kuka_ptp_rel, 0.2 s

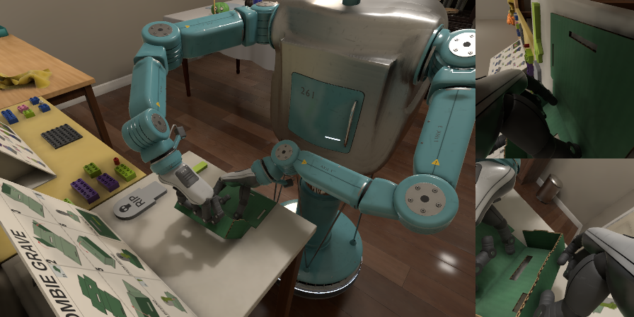R joints 99 26 -105 75 -54 52 118, 546 -62 838, 0 -1 -100, -8 100 -1, 28, tips 16 17 106, 16 77 108, 6 44 74. L joints 66 17 -96 108 -1 -57 10, 474 -74 776, 74 5 -67, -7 100 -1, 45, tips 16 -6 124, 18 -87 125, 6 -44 74. Torso joints 229. Base. Camera 805 279 1337, -59 -52 -62, -66 76 -1

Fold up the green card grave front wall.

R: PTP_REL {A1 -1.68, A2 -3.70, A3 1.53, A4 -8.62, A5 1.79, A6 3.43, A7 -3.89}
R: GRIP(28.7)
L: PTP_REL {A1 0.47, A2 -0.09, A3 0.28, A4 0.18, A5 0.72, A6 -0.22, A7 -0.29}
L: GRIP(43.8)
